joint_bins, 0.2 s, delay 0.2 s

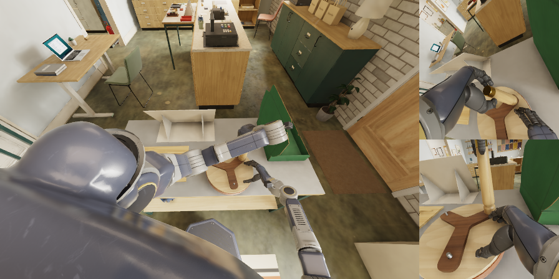R joints 34 18 -64 57 94 -36 -43, 480 31 80, -17 69 -70, 91 38 15, 88, tips 16 -5 124, 21 98 125, 4 99 125, -13 100 121, -28 99 105. L joints -2 40 -41 79 -13 -109 86, 552 92 256, 1 -1 -100, -60 -80 0, 32, tips 14 -23 124, 24 -70 125, 6 -71 125, -10 -40 66, -21 -39 59. Torso joints 775. Base. Head 32 54. Camera 118 39 827, 49 31 -82, 53 -85 -1

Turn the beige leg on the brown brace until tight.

128 128 128 128 128 128 128 235 128 128 128 128 128 128 128 128 128 128 128 128 128 128 128 126 129 129 125 128 126 132 87 128 128 128 128 128 128 128 128 128 128 128 128 128 128 128 128 128 128 128 128 128
